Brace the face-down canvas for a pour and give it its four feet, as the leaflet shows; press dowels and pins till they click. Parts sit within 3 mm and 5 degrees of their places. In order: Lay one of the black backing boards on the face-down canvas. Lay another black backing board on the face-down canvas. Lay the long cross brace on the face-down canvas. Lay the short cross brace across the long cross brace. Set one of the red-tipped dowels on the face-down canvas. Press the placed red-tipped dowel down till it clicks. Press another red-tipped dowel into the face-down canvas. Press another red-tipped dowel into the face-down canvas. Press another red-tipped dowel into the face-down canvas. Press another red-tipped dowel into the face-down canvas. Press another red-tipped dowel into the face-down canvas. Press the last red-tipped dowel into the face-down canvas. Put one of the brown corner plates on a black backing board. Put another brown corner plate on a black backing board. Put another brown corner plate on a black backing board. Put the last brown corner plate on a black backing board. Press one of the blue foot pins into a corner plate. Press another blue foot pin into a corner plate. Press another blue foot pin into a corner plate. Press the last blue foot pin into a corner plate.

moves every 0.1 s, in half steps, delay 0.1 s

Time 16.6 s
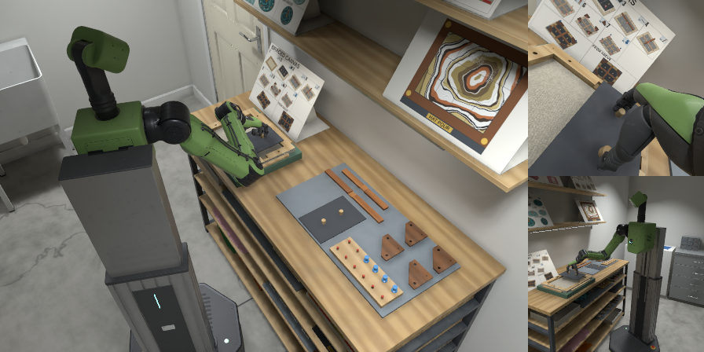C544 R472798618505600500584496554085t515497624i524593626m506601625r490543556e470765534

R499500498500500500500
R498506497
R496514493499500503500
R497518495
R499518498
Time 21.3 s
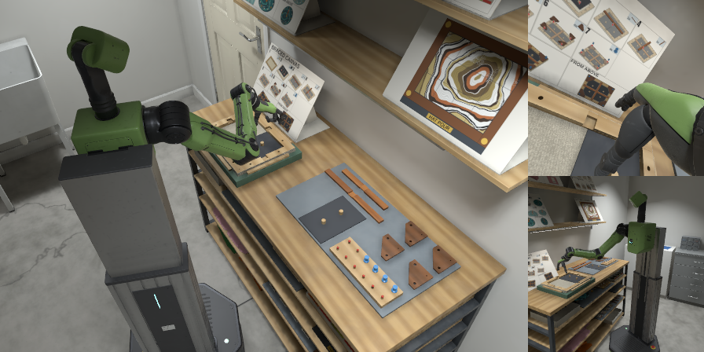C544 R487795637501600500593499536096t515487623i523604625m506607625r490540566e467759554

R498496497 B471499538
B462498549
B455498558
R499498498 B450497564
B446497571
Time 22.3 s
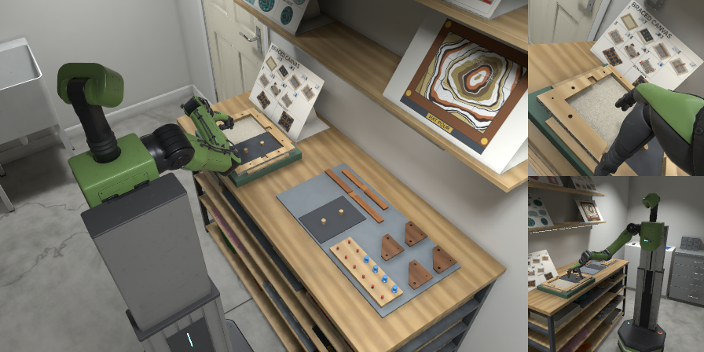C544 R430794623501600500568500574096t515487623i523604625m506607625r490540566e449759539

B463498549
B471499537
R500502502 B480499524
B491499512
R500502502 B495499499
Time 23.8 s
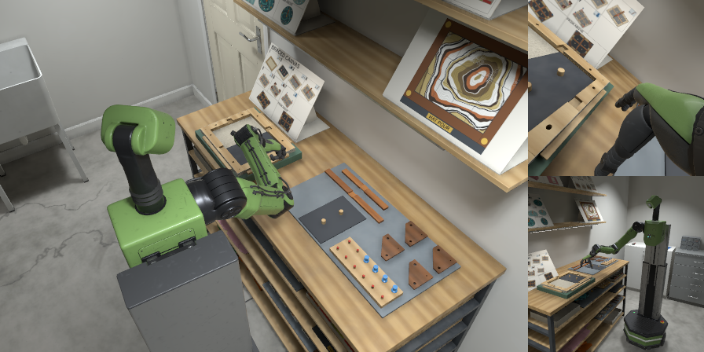C544 R495795571501600499581500559096t515487623i523604625m506607625r490540566e498759486

B450504433
B456503442
R496500502 B463503454
B473502466
R497500504 B483501480
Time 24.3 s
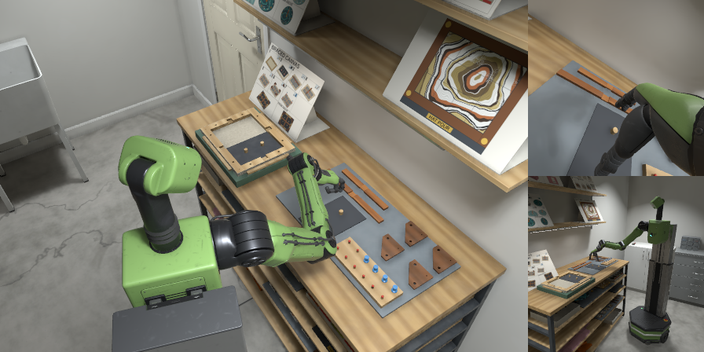C544 R541794526501600500592500538096t515487623i523604625m506607625r490540566e523759444

R497502506500498500500
R495502508
hold
hold
hold
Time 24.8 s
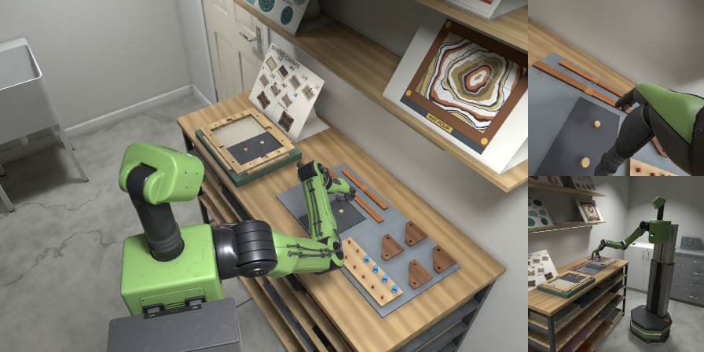C544 R546795520501600500593499536096t515487623i523604625m506607625r490540566e526759437

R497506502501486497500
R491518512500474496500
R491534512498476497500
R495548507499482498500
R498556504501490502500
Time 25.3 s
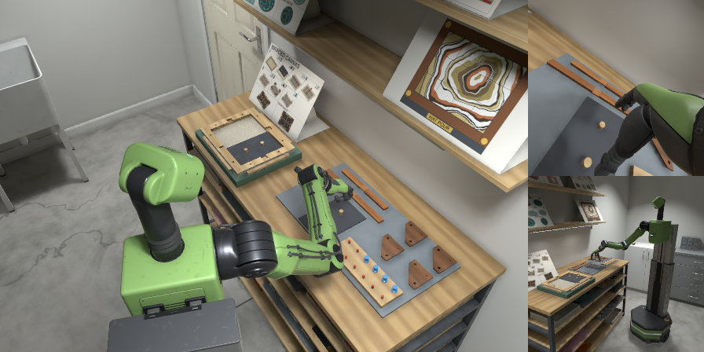C544 R545798521503600499588498548096t515487623i523604625m506607625r490540566e525761435

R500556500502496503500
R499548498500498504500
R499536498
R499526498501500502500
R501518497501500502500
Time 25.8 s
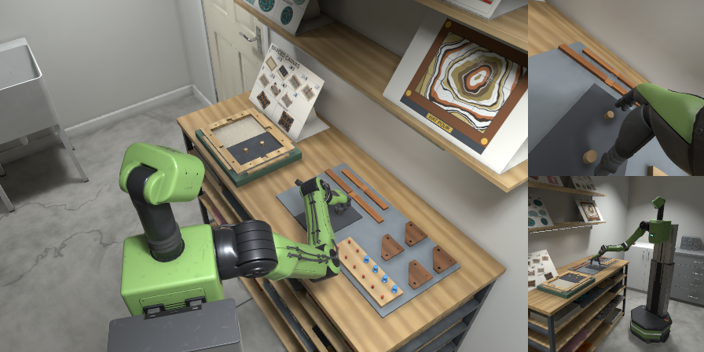C544 R545812521500600499585500553096t515487623i523604625m506607625r490540566e523763433

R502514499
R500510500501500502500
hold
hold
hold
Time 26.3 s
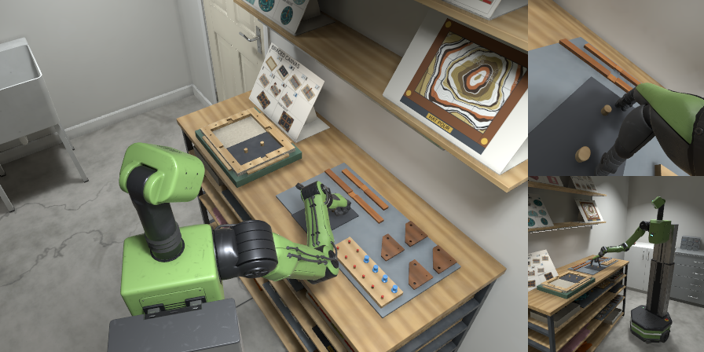C544 R545815521499600500585501553096t515487623i523604625m506607625r490540566e522764433

hold
R500490500
R500480500499502498500
R500470500
R498462501501502497500
R500458493501508497500
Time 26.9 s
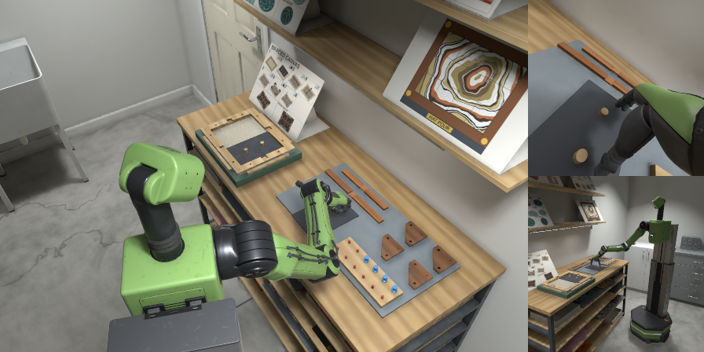C544 R545812521500600500585500552096t515487623i523604625m506607625r490540566e523763433

R504456484499516498500
R506462475500524500500
R508470474501526502500
R506484483498518501500
hold
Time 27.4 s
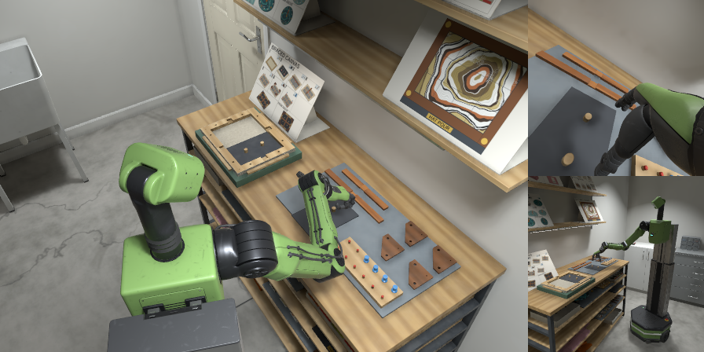C544 R546801517501600501593499538096t515487623i523604625m506607625r490540566e526761432

hold
hold
hold
B501500501
B506500509
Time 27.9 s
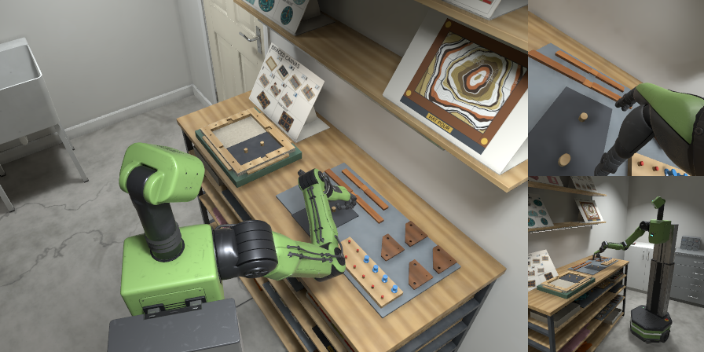C544 R546800516501600500594499535096t515487623i523604625m506607625r490540566e526761433

B513500518
B515500518
B509500508
hold
hold
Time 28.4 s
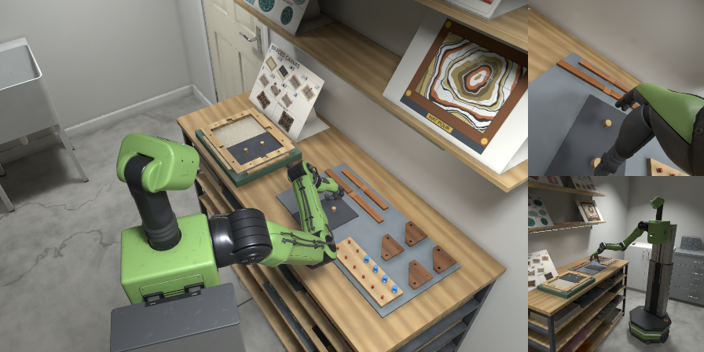C544 R538801527501600499592500539096t515487623i523604625m506607625r490540566e522761442

hold
hold
hold
hold
hold
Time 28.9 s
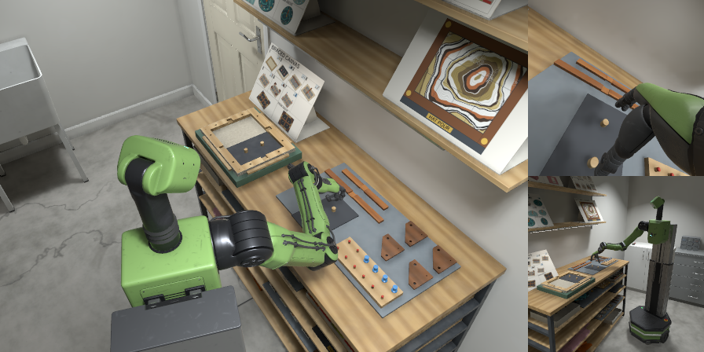C544 R538801526501600499592499539096t515487623i523604625m506607625r490540566e523761442

hold
hold
R498510501500488496500
R497524499499476494500
R499538498501480497500
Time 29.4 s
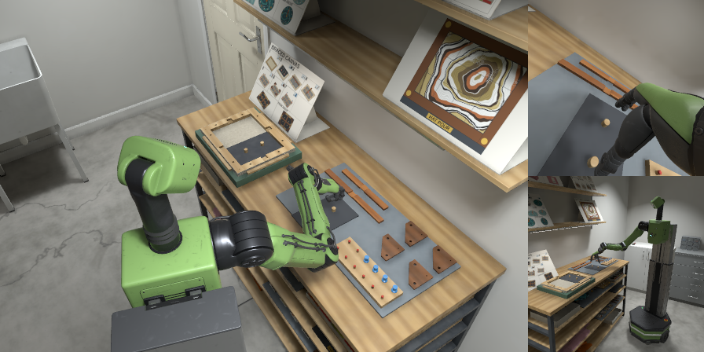C544 R538802526502600500589498545096t515487623i523604625m506607625r490540566e523761441

R499546498501490502500
R500544500499496503500
R498536501499498503500
R498526501
R499518498501500502500
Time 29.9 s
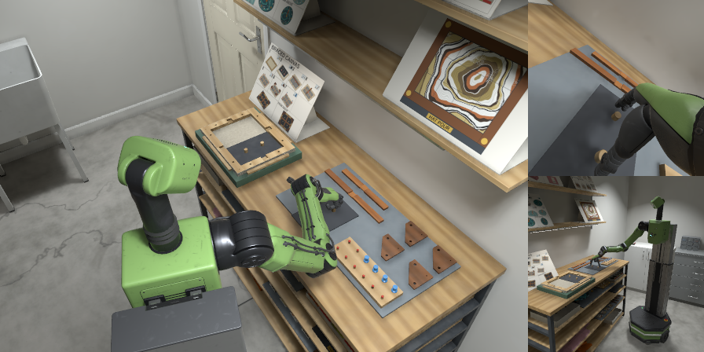C544 R538813526501600499585500552096t515487623i523604625m506607625r490540566e521764438

R502512499
R502510499
hold
hold
R498500501500500500500
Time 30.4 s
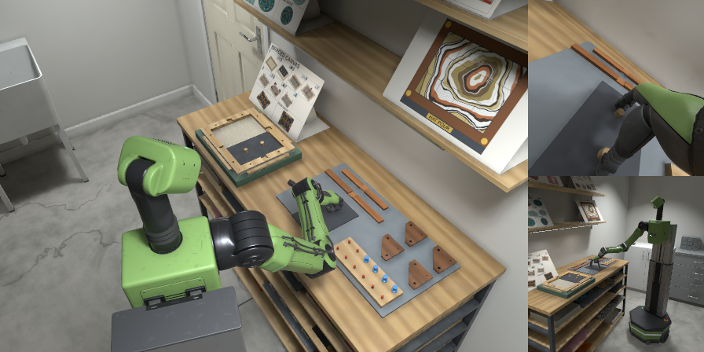C544 R538816526500600500585500552096t515487623i523604625m506607625r490540566e521764438

hold
Rt500504501i500496500m500495500
Rt500505501i500495500
Rt500504501i500497500m500495500
Rt500507500i500505498m500495500
Rt500502501m500495500
Rm500495500
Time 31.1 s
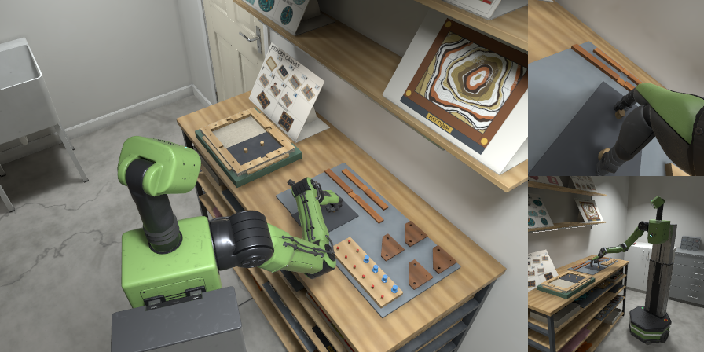C544 R538816526500600500585500552092t515492624i523597627m506601625r490540566e521764438

Rt500505501i500502499m500498500
Rt500512502i500501500m500496501r500501498
R499498498t500516502i500499500m500494500r500500497
R500488500m500493501
R500476500501500497500t499511501i500498500m500491500r500500497
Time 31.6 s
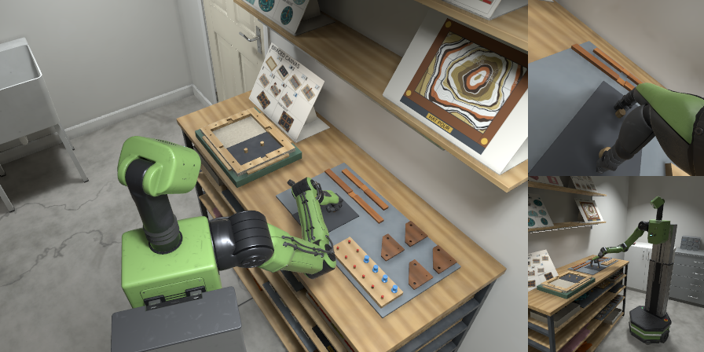C544 R538815525500600500585500552089t515496625i523599626m506601625r490541564e521764438

R498460501500500496500t499509501i500498501m500489501r500500497
R502450499500502496500
R515446503500512496500r500500497
R532452506499524498500
R544462506500532500500
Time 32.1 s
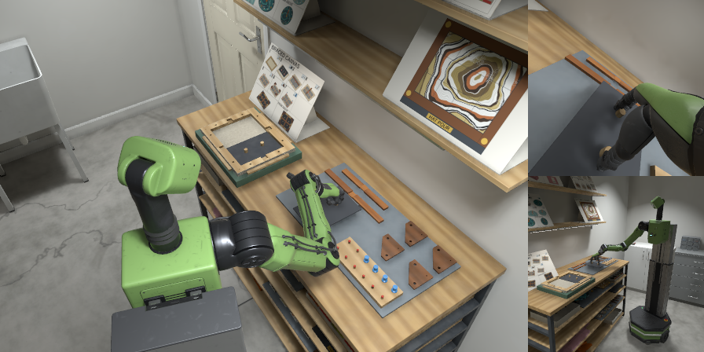C544 R540805526504600500587497549088t515497625i524598627m506601625r490540560e523762439

R547472505501534502500m501490500r500501498
R548474502499536503500
R547474500499536503500
R546474497501536502500i499499500r500501499
R540474495501534502500
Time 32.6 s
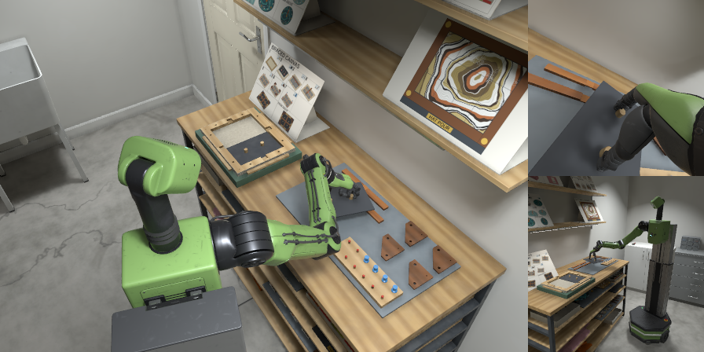C544 R552797527501600499598499518088t515496625i524597627m506601625r490541557e525755448

R525482496501520502500
Ri499500500r500501499
hold
hold
B504500500
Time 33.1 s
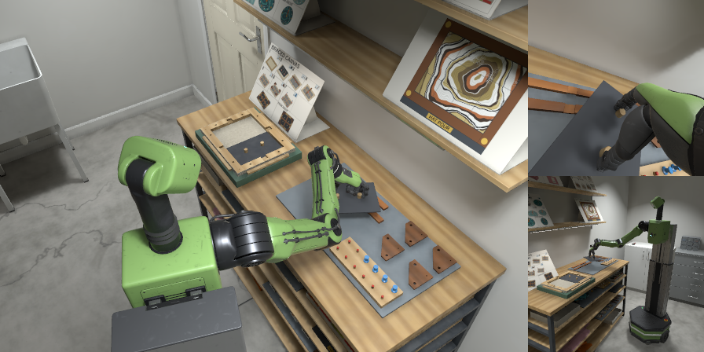C544 R558793526500600499600500502088t515496625i523598627m506601625r490543556e526752452

R501500497500500500500 B515500500
B530500499
R497502508 B543500498
B552500498
B556500498
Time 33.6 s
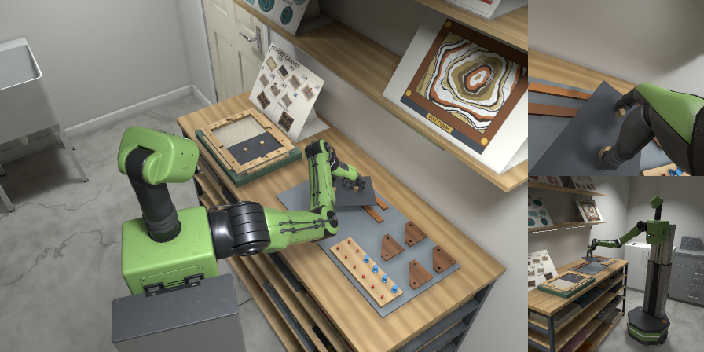C544 R555793537500600500600500502088t515496625i523598627m506601625r490543556e523752463

B554500498
B547500499
B536500499
B521500500
B509500502
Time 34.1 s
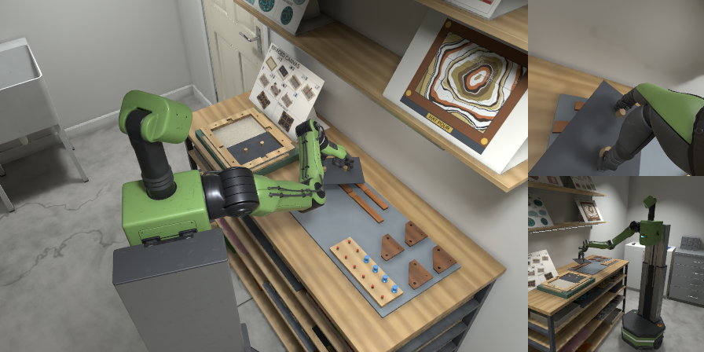C544 R550793564500600499600500502088t515496625i523598627m506601625r490543556e518752489

B509500512
B519500528
R495502507 B531501543
B542502555
R491504510 B549503563
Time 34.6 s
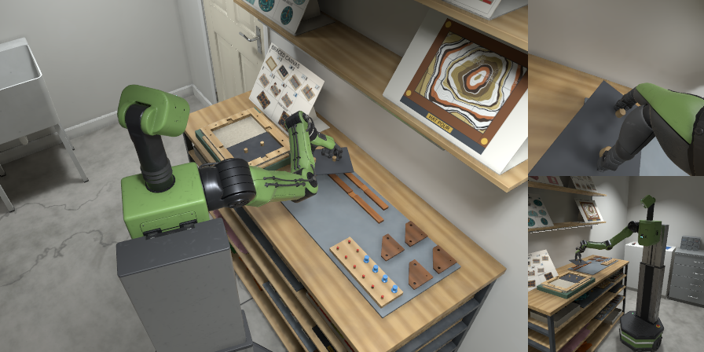C544 R533793585500600500599500512088t515496625i523598627m506601625r490543556e505752513

B553503567
B554503568
B552503567
B548503563
B541502553
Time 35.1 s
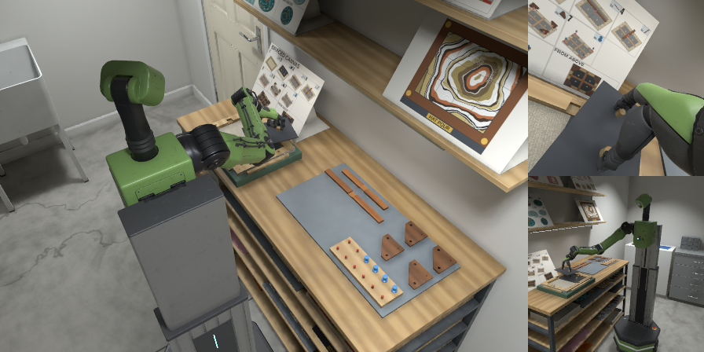C544 R477793633500600499593500537088t515496625i523598627m506601625r490543556e470752556

B532501540
R504496494502500500500i499499500m502490500 B521501526
R506494494 B509500513
R508496496
hold
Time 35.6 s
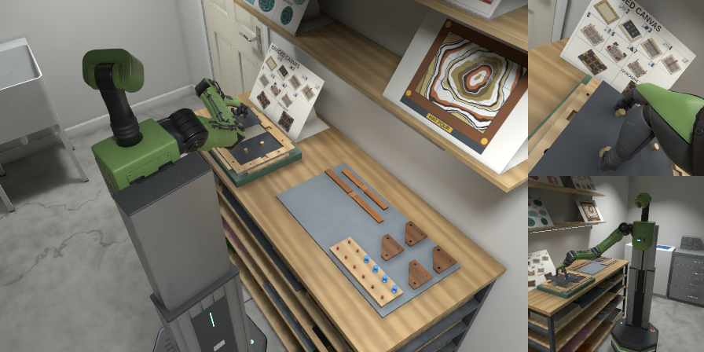C544 R450793649501600500588499547088t515496625i523597627m507601625r490543556e456752568

hold
hold
hold
hold
hold
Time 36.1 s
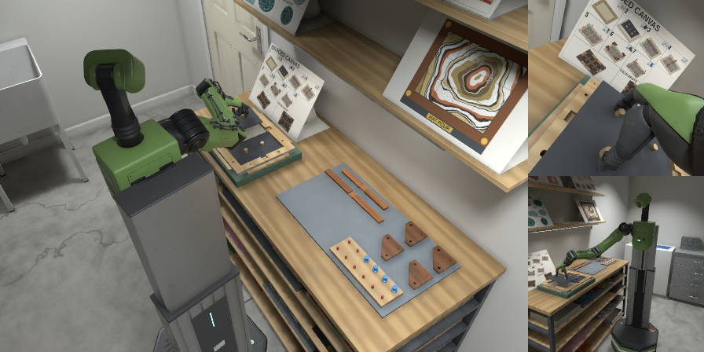C544 R451793649501600500588499547088t515496625i523597627m507601625r490543556e456752567

R510504496498492496500
R516512496496486492500
R512520496
R506524498498496500500
R502518498
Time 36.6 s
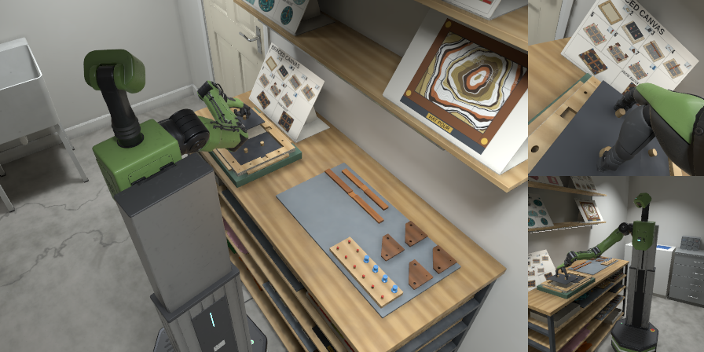C544 R453796648504600498585498552088t515496625i523597627m507601625r490543556e457753566

hold
hold
hold
R500508500502500502500
R500516500502502502500
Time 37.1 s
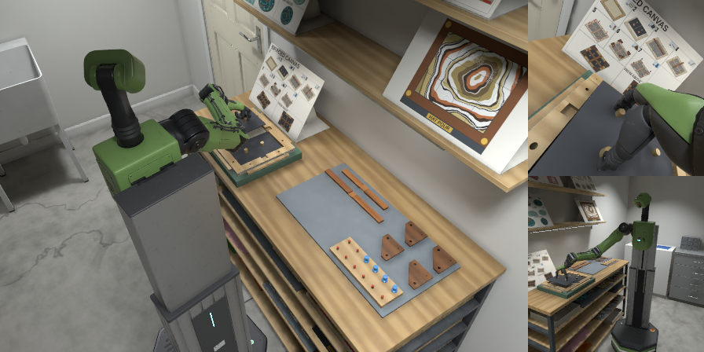C544 R453799648504600498585498553088t515496625i523597627m507601625r490543556e457753565

R500518500502502502500
R500516500
R500516498500500502500
R500514500
R500512500
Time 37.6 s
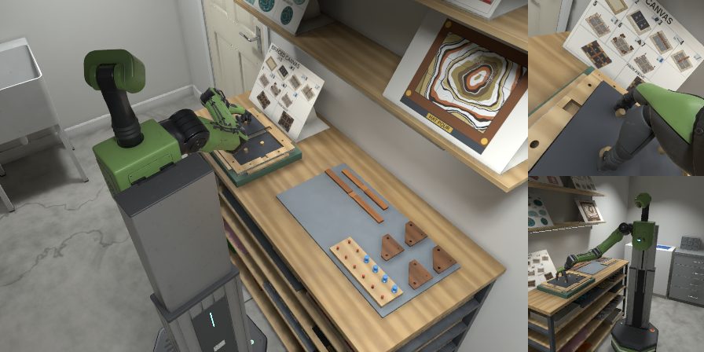C544 R454803648502600499585499552088t515496625i523597627m507601625r490543556e457754565

R500510500t500509502m500490501
R500510500
R500510500500500502500
R498510500
R498508498
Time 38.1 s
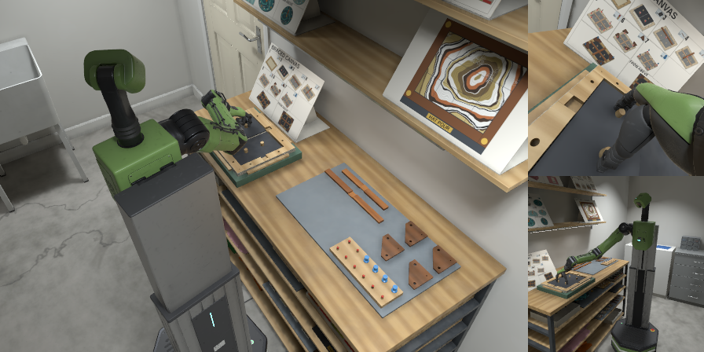C544 R454807648501600499585500552088t515496625i523597627m506601626r490543556e456755565

hold
R500500500
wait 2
Rt500507501m501493500
Rt500502500m500498500
Rt500499500i500501500m500501500
Rt500498500i500502500m500502500
Rt500497499i500504499m500503500
